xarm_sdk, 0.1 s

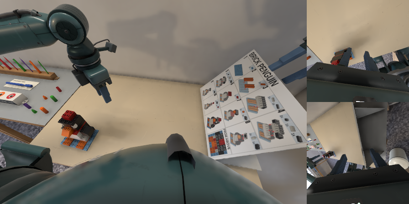R 467 -330 284, 1 50 -86, 0 -86 -50, 70. L 344 228 212, -1 0 -100, -59 -81 1, 39. Base. Head 10 50. Camera 105 13 498, 63 11 -76, 17 -99 0
right.set_servo_cartesian([467.4, -330.4, 283.7, -149.7, -0.4, 0.0])
right.set_gripper_position(542)
left.set_servo_cartesian([343.6, 227.7, 211.7, 179.6, 0.2, -36.0])
left.set_gripper_position(298)
base.move(0.0, 0.0, 0.0)
head.move(9.9, 49.9)

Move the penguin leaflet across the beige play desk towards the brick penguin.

right.set_servo_cartesian([467.4, -331.0, 261.6, -149.7, -0.4, 0.0])
left.set_servo_cartesian([343.5, 227.8, 211.7, 179.6, 0.2, -36.0])
base.move(0.0, 0.2, 0.0)
